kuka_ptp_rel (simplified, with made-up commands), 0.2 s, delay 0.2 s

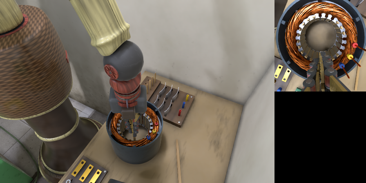R joints 51 26 43 84 1 25 55, 385 -421 165, 0 0 -100, 96 -29 1, 0. Torso joints 391. Camera 335 -710 684, 16 63 -76, 95 -29 -4

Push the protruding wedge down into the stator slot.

PTP_REL {A1 -0.06, A2 0.95, A3 0.33, A4 -0.52, A5 0.04, A6 -0.78, A7 0.01}
GRIP(0.2)
